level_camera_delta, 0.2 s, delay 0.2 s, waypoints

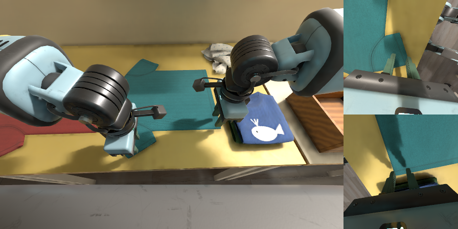R 148 362 210, 0 100 0, -3 0 100, 29. L -107 360 126, 0 100 0, 3 0 -100, 29. Base. Head 0 58. Camera 397, 0 85 53, 100 0 0

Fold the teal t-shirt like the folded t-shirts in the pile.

R500512500500500500500 L500512500500500500500 B499500500 E500499
